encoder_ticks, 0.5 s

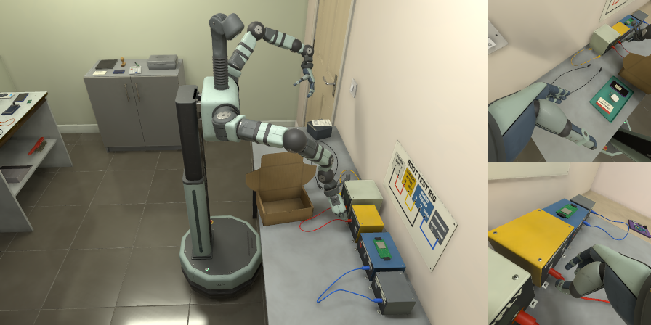R joints 100 34 38 81 53 22 61, 578 -383 78, 46 13 -88, -1 -99 -15, 13, tips 12 22 104, 12 59 105, 5 36 62, -8 34 55. L joints 151 28 0 88 -8 -66 -1, 473 250 372, -61 -42 -67, -79 23 57, 81, tips 13 10 103, 18 -89 104, 3 -89 105, -11 -90 102. Torso joints 807. Base. Camera 109 -1403 1150, 3 80 -60, 100 -4 -1
3180,2436,2480,2969,2650,2300,2747,13,12,22,104,12,59,105,5,36,62,-8,34,55,3760,2361,2049,3054,1951,1297,2041,81,13,10,103,18,-89,104,3,-89,105,-11,-90,102,807,0,0,2048

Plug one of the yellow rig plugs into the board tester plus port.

3340,2623,2408,3221,2518,2347,2528,13,12,21,104,12,58,105,5,37,62,-8,34,56,3759,2361,2049,3052,1951,1297,2041,81,13,10,103,18,-89,104,3,-89,105,-11,-90,102,807,0,0,2048
